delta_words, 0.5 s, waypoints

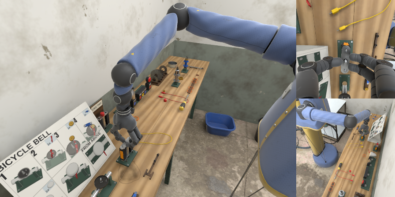R -93 631 590, 1 100 -1, 90 -2 -44, 15, tips 0 -20 159, 15 18 160, -15 18 160. Base. Camera 736, 1 54 84, 100 -2 0

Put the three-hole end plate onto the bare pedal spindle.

R right 0 tipaway 0 open 4t500497500i500502500m500502500 B500500500
